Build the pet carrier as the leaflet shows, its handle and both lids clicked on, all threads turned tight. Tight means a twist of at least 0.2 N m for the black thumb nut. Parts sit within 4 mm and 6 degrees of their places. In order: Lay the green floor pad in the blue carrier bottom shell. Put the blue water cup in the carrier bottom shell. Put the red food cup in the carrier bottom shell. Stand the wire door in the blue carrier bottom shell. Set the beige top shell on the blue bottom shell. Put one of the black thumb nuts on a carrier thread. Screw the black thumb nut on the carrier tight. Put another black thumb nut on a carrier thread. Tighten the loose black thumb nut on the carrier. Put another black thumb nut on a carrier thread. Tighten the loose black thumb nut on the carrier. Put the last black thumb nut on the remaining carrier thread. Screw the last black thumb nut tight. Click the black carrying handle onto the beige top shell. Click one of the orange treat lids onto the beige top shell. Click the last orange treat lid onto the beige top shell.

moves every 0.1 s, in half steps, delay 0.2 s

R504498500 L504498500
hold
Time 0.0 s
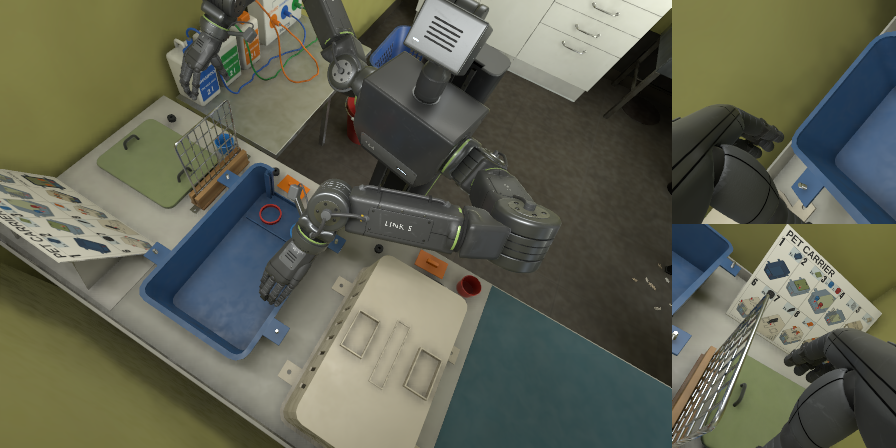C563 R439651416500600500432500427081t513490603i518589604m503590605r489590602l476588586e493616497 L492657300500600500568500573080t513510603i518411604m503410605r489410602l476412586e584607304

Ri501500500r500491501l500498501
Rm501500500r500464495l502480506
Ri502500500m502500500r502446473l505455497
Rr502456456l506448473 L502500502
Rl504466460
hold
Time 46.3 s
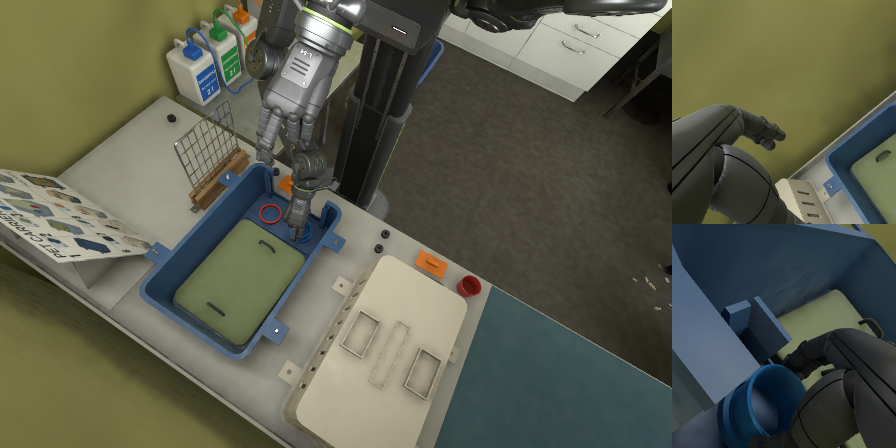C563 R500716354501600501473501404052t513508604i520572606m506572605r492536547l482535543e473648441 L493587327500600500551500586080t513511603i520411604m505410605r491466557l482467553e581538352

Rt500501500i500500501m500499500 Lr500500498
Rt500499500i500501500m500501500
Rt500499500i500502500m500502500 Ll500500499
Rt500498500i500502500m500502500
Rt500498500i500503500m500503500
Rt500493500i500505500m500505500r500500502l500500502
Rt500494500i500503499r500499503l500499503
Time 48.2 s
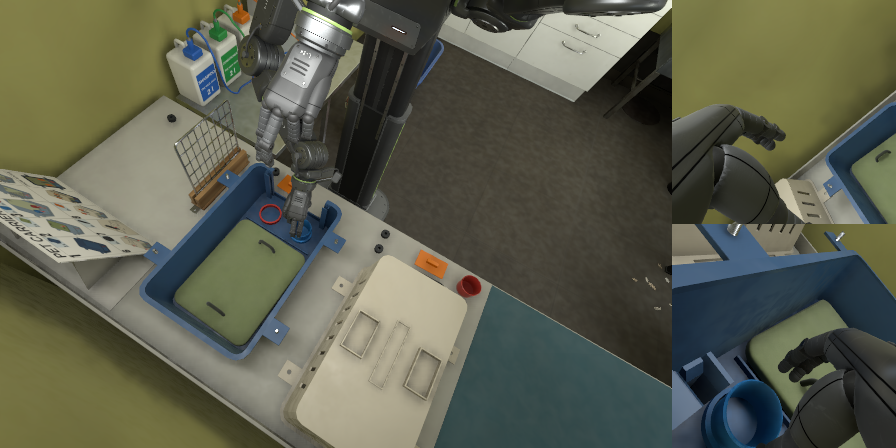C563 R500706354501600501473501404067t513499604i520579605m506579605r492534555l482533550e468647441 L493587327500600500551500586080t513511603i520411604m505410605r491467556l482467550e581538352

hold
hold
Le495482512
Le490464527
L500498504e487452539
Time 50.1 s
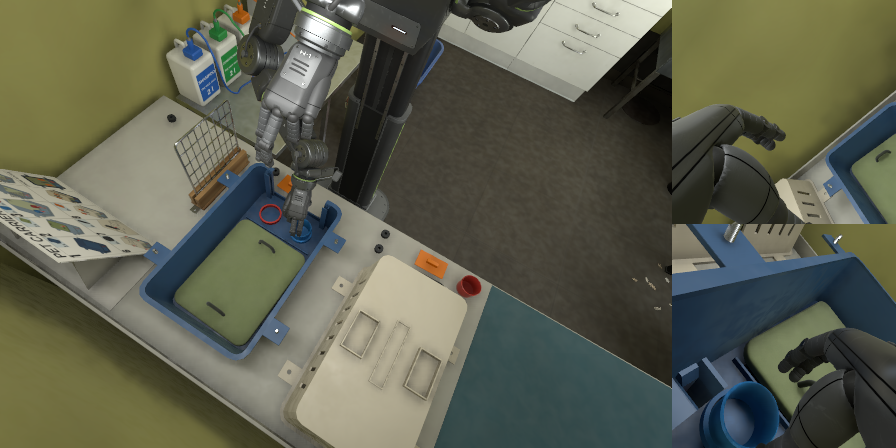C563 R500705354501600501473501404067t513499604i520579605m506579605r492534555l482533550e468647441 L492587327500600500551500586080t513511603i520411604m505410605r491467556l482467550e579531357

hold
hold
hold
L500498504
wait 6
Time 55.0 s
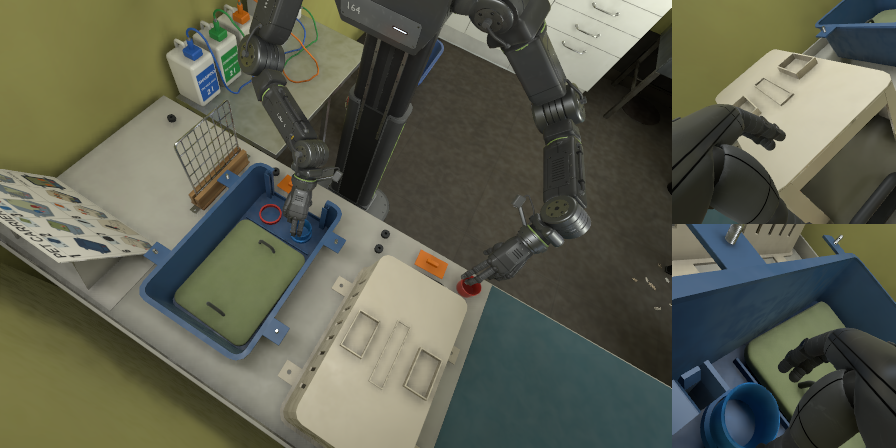C563 R500705354501600501473501404067t513499604i520579605m506579605r492534555l482533550e468647441 L611671315488599504570506571080t513511603i520411604m505410605r491467556l482467550e649624401

R498500502500500498500 L555488508495502482500e517478511
L534490506e511484507
R498498502 L518494505498500494500
R500498502500500500500
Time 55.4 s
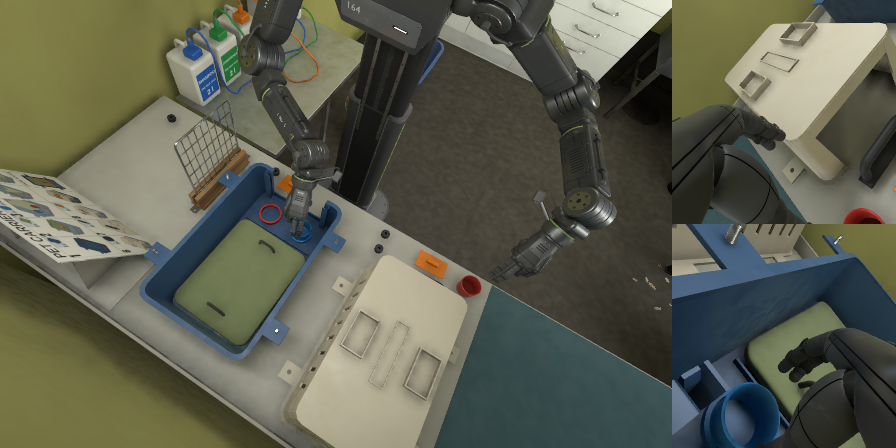C563 R500705354501600501473501404067t513499604i520579605m506579605r492534555l482533550e468647441 L622669316499600500571501570080t513511603i520411604m505410605r491467556l482467550e652620403

hold
hold
hold
hold
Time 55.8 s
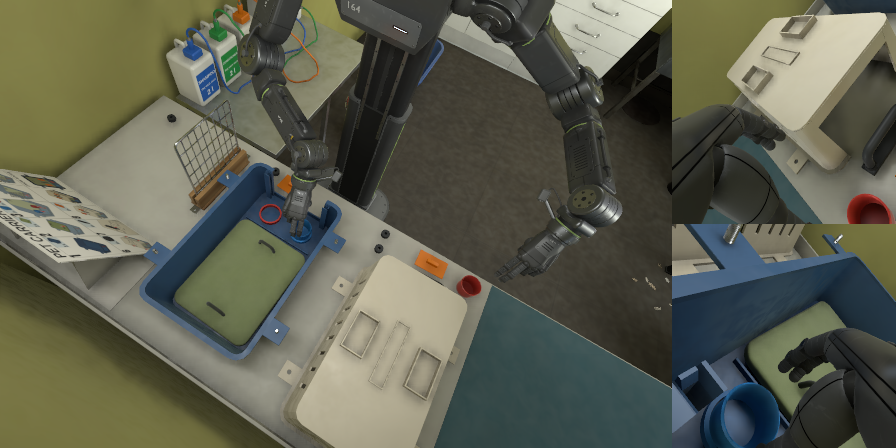C563 R500705354501600501473502404067t513499604i520579605m506579605r492534555l482533550e468646441 L623669316500600500571500570080t513511603i520411604m505410605r491467556l482467550e652619404

hold
L496498504
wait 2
L498498502
hold
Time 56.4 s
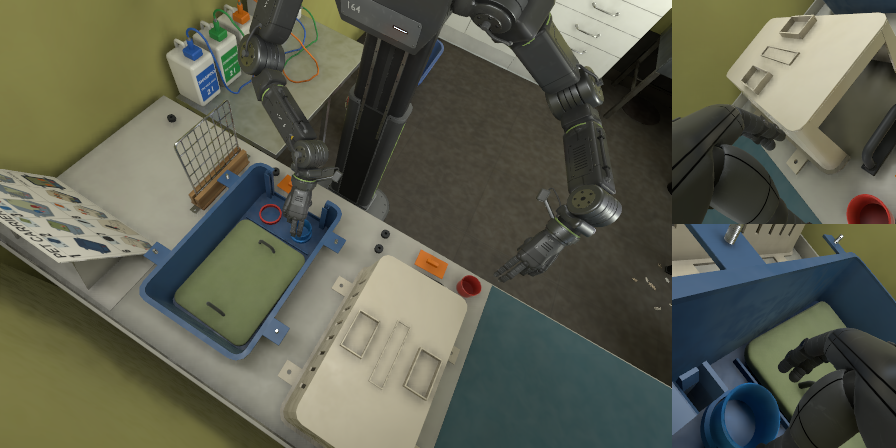C563 R500705354501600501473502404067t513499604i520579605m506579605r492534555l482533550e468646441 L623669316500600500571500570080t513511603i520411604m505410605r491467556l482467550e652619404

hold
R486490507 L498512502t500496501i500506501m500504500
R473478512 L500528504t500495501m500505500
R445458520 L500558504t500496501m500505500
R422440527 L500584504t500493501i500503500m500502500
R398424535 L498610502t500480502i500509502m500509501r500500498l500500498
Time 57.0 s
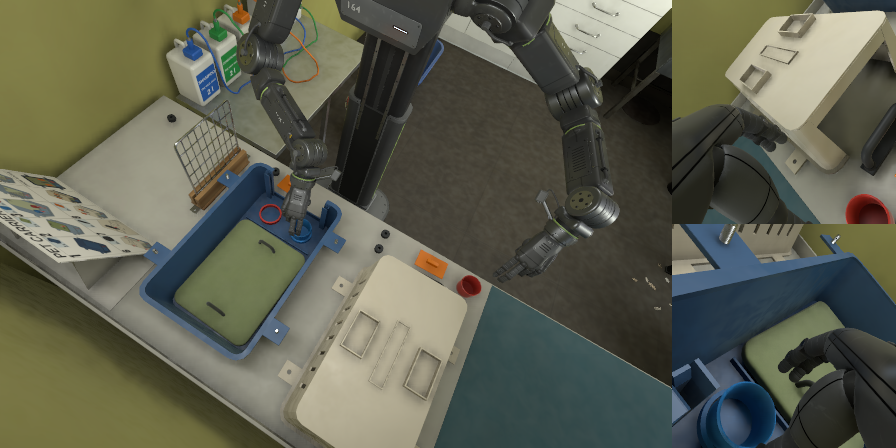C563 R497703355501600501473502404067t513499604i520579605m506579605r492534555l482533550e465646443 L623672316500600500571500570078t513507604i520417605m505414605r491467556l482467550e652621403

R386416540e405456549 L498624502t500495501i500502500m500503500r500500499l500500499
R381410542 L498624502t500504499i500498500m500501500
R379408544 L498614502i500495499m500497500r500499501l500500501
R379408544 L498590502m500498500
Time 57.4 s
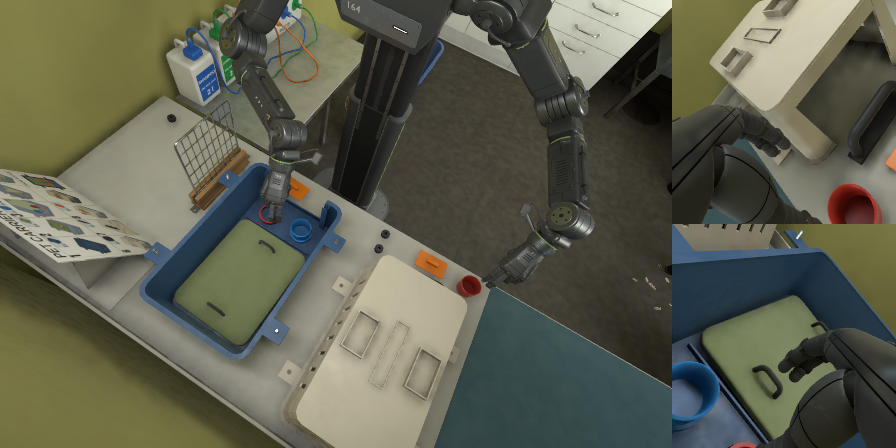C563 R481691360501600501473501404067t513499604i520579605m506579605r492534555l482533550e450639451 L623690316499600500571500570062t513495606i520422606m505420606r491467555l482467549e646628401

R379408544 L498564504
R377408543 L500536504
R379410542
R386424540
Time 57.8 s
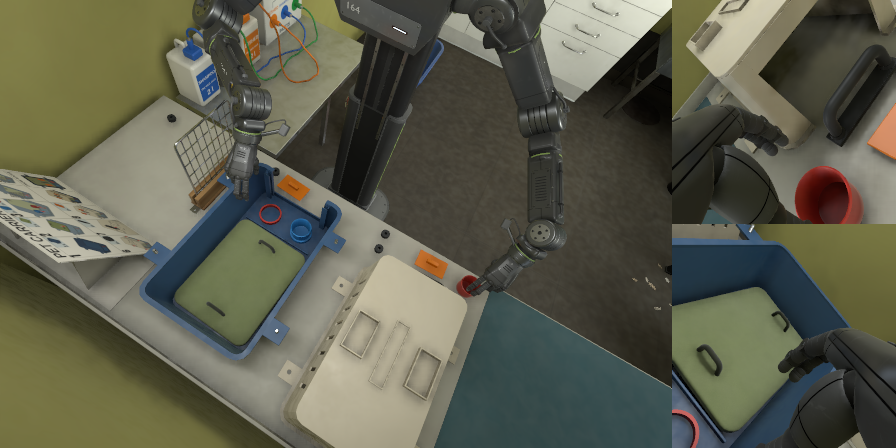C563 R459674368501600501473501404067t513499604i520579605m506579605r492534555l482533550e437629461 L623706316500600500571500570073t513504604i520418606m505418606r491466556l482467550e640634399

R400444537e457436547
R426470527
R451488517
R475500510
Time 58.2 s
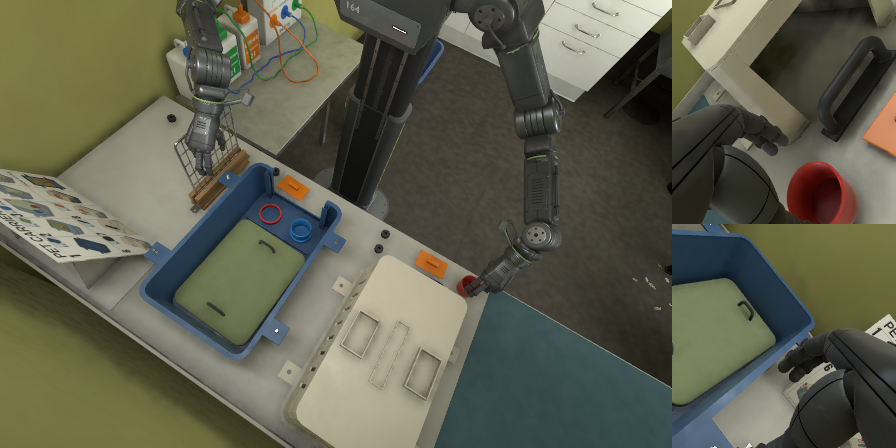C563 R443664373501600501473501404067t513499604i520579605m506579605r492534555l482533550e429618469 L623706316500600500571500570073t513504604i520418605m505418606r491466556l482467550e640634399

hold
hold
hold
hold
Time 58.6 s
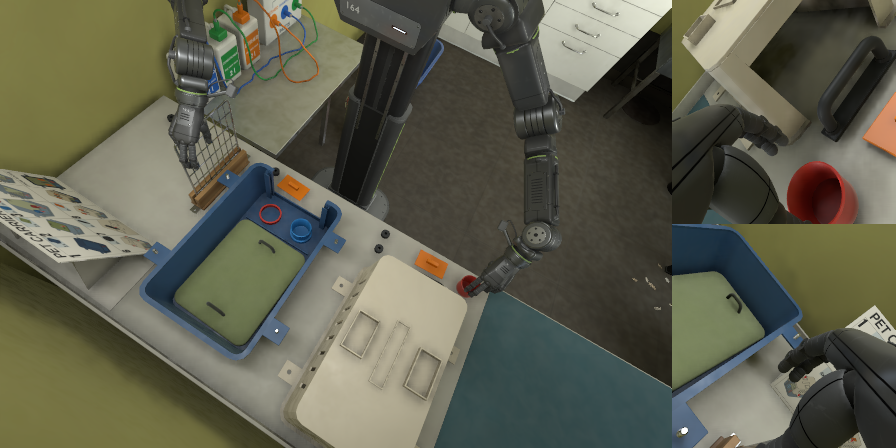C563 R438664375501600501473502404067t513499604i520579605m506579605r492534555l482533550e428617471 L623706316500600500571500570073t513504604i520418605m505418606r491466556l482467550e640634399

hold
L500498500
R500500504
hold
L502498502
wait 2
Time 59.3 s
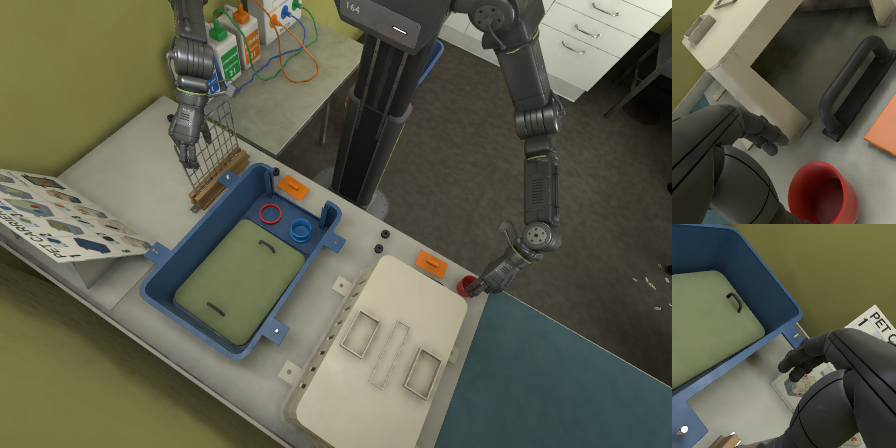C563 R438664375501600501473502404067t513499604i520579605m506579605r492534555l482533550e428617471 L623706316500600500571500570073t513504604i520418605m505418606r491466556l482467550e640634399

hold
L500512502
L498528502
L498546502
L500556502
L500550504
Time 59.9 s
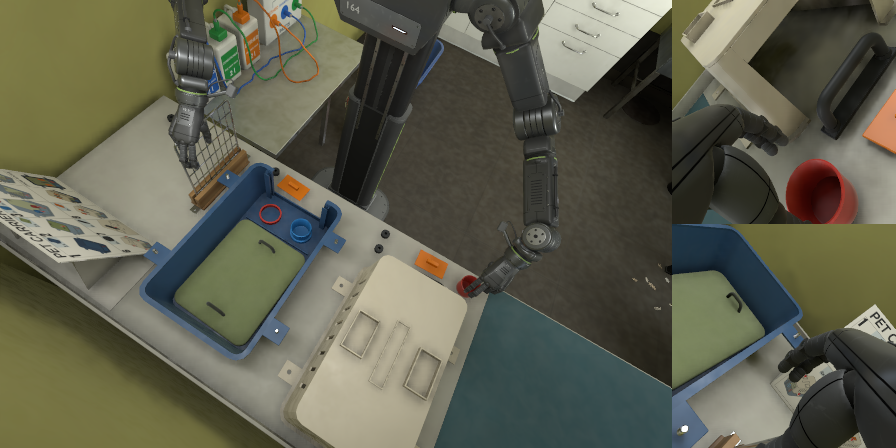C563 R438664375501600501473502404067t513499604i520579605m506579605r492534555l482533550e428617471 L623710316500600500571500570073t513504604i520418605m505418606r491466556l482467550e638636397

L498536504
hold
L500506502
hold
